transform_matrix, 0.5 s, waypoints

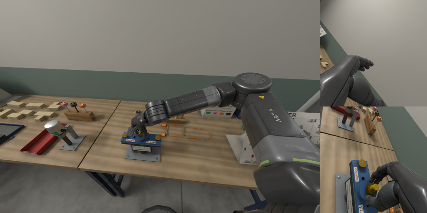R 424 -17 996, 1 -1 -100, 85 53 0, 31, tips 15 24 124, 24 69 125, 6 70 125, -10 42 58, -22 41 52. L 332 184 1448, 70 -70 -8, -70 -68 -19, 96, tips 15 12 123, 21 -106 124, 4 -106 125, -13 -107 122, -28 -104 102. Base. Head -15 38. Camera 82 -22 1432, 75 -20 -63, -26 -97 0
right matrix: -0.532 0.847 0.005 0.424 0.847 0.532 -0.011 -0.017 -0.012 -0.001 -1.000 0.996; gripper: 0.031; thumb: 0.015 0.024 0.124; index: 0.024 0.069 0.125; middle: 0.006 0.070 0.125; ring: -0.010 0.042 0.058; little: -0.022 0.041 0.052
left matrix: -0.081 -0.705 0.705 0.332 -0.194 -0.682 -0.705 0.184 0.978 -0.194 -0.081 1.448; gripper: 0.096; thumb: 0.015 0.012 0.123; index: 0.021 -0.106 0.124; middle: 0.004 -0.106 0.125; ring: -0.013 -0.107 0.122; little: -0.028 -0.104 0.102
base: 0.000 0.000 0.000
head: -0.262 0.662

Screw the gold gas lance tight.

right matrix: -0.960 0.281 0.008 0.424 0.281 0.960 -0.007 -0.017 -0.009 -0.005 -1.000 0.995; gripper: 0.032; thumb: 0.014 0.024 0.124; index: 0.023 0.069 0.125; middle: 0.006 0.071 0.125; ring: -0.010 0.041 0.063; little: -0.021 0.039 0.058
left matrix: -0.080 -0.705 0.705 0.332 -0.195 -0.683 -0.704 0.185 0.978 -0.194 -0.082 1.447
base: 0.000 0.000 -0.001
